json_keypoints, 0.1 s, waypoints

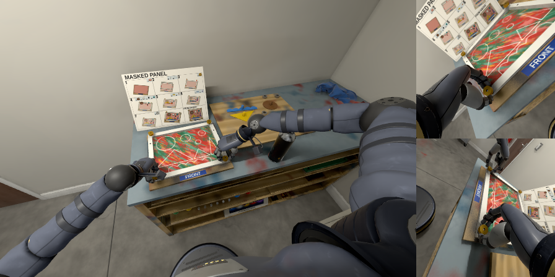R 472 -212 920, 0 -1 -100, 26 97 -1, 24, tips 15 27 124, 23 67 125, 6 65 126, -10 40 66, -21 39 59. L 474 108 920, 0 -1 -100, -97 25 0, 24, tips 15 -27 124, 24 -66 125, 6 -66 126, -10 -40 66, -21 -39 59. Base. Head -17 49. Camera 125 -24 1499, 63 -19 -75, -29 -96 0
{"right": {"points": [471.6, -211.3, 1040.0, 466.2, -233.2, 920.1, 477.5, -190.9, 919.9], "thumb": [15.0, 27.1, 124.2], "index": [23.3, 66.5, 125.2], "middle": [6.3, 65.1, 125.8], "ring": [-9.9, 40.0, 65.8], "little": [-21.3, 39.0, 59.3]}, "left": {"points": [473.9, 108.7, 1039.7, 452.5, 113.3, 919.8, 494.6, 102.2, 919.7], "thumb": [15.1, -27.5, 124.3], "index": [24.0, -66.3, 125.2], "middle": [6.2, -65.8, 125.7], "ring": [-9.8, -40.4, 66.0], "little": [-21.3, -38.5, 59.0]}, "base": [0.0, 0.0, 0.000], "head": [-0.296, 0.855]}

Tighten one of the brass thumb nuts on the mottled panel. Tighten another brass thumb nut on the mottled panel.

{"right": {"points": [471.7, -211.7, 1039.8, 466.7, -229.5, 919.9, 477.1, -195.5, 919.7], "thumb": [15.4, 35.1, 122.3], "index": [22.8, 62.2, 124.2], "middle": [6.3, 59.2, 123.4], "ring": [-9.9, 40.4, 65.4], "little": [-21.3, 39.1, 58.8]}, "left": {"points": [473.0, 108.5, 1039.0, 460.7, 111.9, 919.0, 485.2, 104.3, 919.0], "thumb": [15.7, -36.3, 121.9], "index": [23.1, -62.6, 124.3], "middle": [6.2, -60.7, 123.7], "ring": [-9.8, -40.4, 64.0], "little": [-20.8, -38.6, 58.9]}, "head": [-0.298, 0.855]}
